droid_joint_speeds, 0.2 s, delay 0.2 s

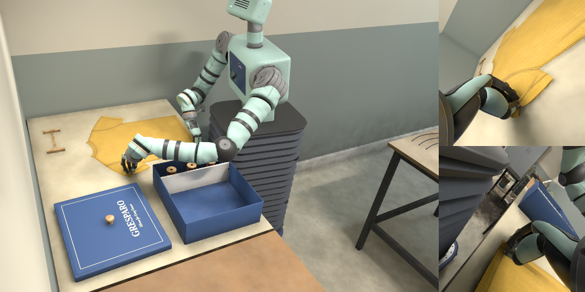R joints 29 13 -48 115 74 -99 6, 289 64 11, 0 0 -100, -7 100 0, 0, tips 14 35 101, 17 47 104, 4 48 104. L joints 51 40 -37 69 101 -72 -25, 585 192 11, 0 0 -100, -45 89 0, 0, tips 14 -36 101, 19 -46 103, 3 -45 102. Torso joints 239. Base. Camera 700 1380 923, -31 -78 -55, -94 32 8

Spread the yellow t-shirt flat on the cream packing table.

[-0.01, 0.02, 0.01, 0.01, 0.01, 0.00, 0.00, 1.00, 0.002, 0.018, -0.019, 0.000, -0.013, -0.009, 0.000, -0.006, -0.004, 0.02, -0.02, -0.01, -0.03, -0.01, 0.00, 0.00, 1.00, 0.000, -0.014, -0.009, 0.000, 0.011, -0.008, 0.000, 0.000, 0.000, 0.000, 0.000, 0.000, 0.00]
